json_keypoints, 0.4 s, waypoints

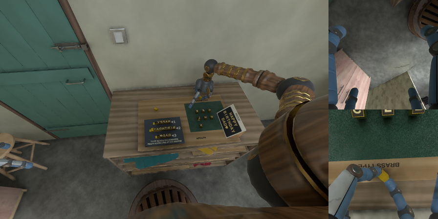R 683 -483 39, 0 0 -100, 85 53 0, 18, tips 0 -19 179, 143 0 160, 0 19 179, -143 0 160. L 365 555 300, 0 0 -100, 0 -100 0, 195, tips 0 110 179, 110 0 179, 0 -110 179, -110 0 179. Base. Head -16 55. Camera 104 -20 847, 55 -16 -82, -28 -96 0
{"right": {"points": [682.8, -482.6, 159.4, 666.6, -492.6, 39.4, 699.1, -472.5, 39.4], "thumb": [0.0, -19.1, 179.1], "index": [143.0, 0.0, 160.2], "middle": [-0.3, 18.8, 178.8], "ring": [-143.1, 0.0, 160.1]}, "left": {"points": [365.3, 554.7, 420.2, 365.1, 446.9, 300.4, 365.0, 662.3, 300.1], "thumb": [0.0, 109.8, 178.8], "index": [109.8, 0.0, 178.8], "middle": [0.0, -109.8, 178.8], "ring": [-109.8, 0.0, 178.8]}, "base": [0.0, 0.0, 0.000], "head": [-0.282, 0.960]}

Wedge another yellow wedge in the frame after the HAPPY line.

{"right": {"points": [680.6, -475.8, 180.0, 670.4, -481.7, 60.0, 690.5, -469.9, 60.0], "thumb": [0.0, -12.9, 177.3], "index": [131.8, 0.0, 168.7], "middle": [-0.3, 12.4, 176.4], "ring": [-132.5, 0.0, 168.2]}, "left": {"points": [365.3, 554.4, 420.3, 365.2, 446.6, 300.4, 365.2, 662.0, 300.2]}, "head": [-0.280, 0.959]}
